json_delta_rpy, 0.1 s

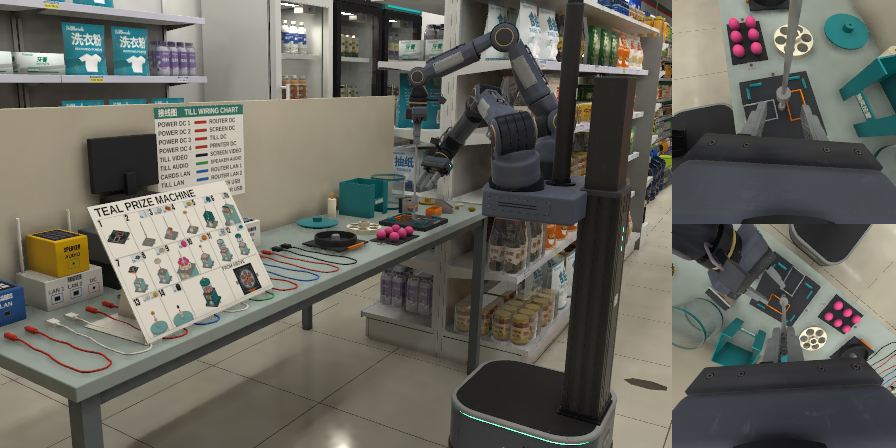R 504 -58 307, 1 1 -100, -61 79 0, 7. L 491 -103 140, 21 68 -71, 96 -29 0, 48. Base. Camera -556 2006 518, 55 -81 -22, -83 -56 1

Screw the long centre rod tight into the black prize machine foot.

{"right": {"rotation": {"roll": 0.1, "pitch": -0.2, "yaw": -1.4}, "grip": 0.00}}
